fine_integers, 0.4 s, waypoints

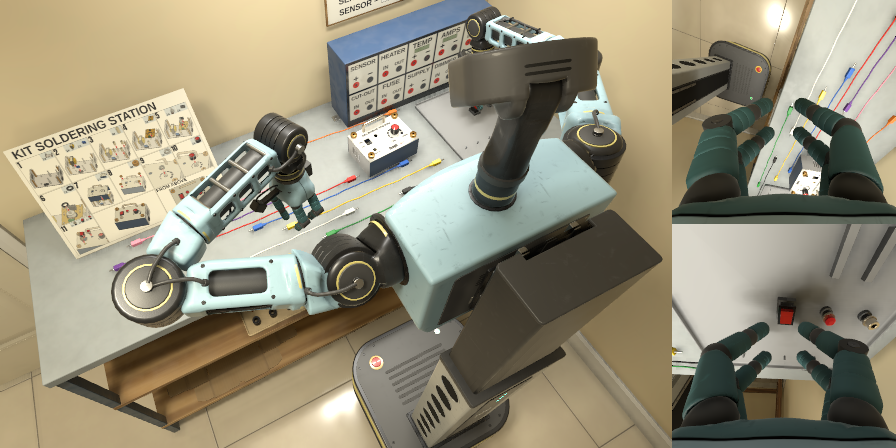R 524 -421 60, -27 -3 -96, 12 -99 0, 29, tips 19 -23 131, 19 23 131, -19 23 131, -19 -23 131. L 295 239 221, 0 0 -100, 94 34 0, 21, tips 18 18 131, 19 -19 131, -19 -19 131, -19 19 131. Base. Camera -211 353 963, 51 -20 -84, -43 -90 -5
52406,-42064,6019,30928,1933,-4282,2904,1856,-2274,13103,1857,2250,13136,-1857,2263,13086,-1857,-2266,13067,29541,23872,22119,-17995,-25720,30,2135,1848,1839,13144,1857,-1916,13092,-1857,-1876,13111,-1857,1851,13121,0,0,0

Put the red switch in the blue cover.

52336,-42074,6014,31141,178,-4324,2913,1856,-2278,13099,1857,2181,13128,-1857,2270,13081,-1857,-2270,13061,29529,23870,22124,-17994,-25719,32,2137,1852,1837,13147,1857,-1867,13090,-1857,-1806,13142,-1857,1883,13130,-5,49,2
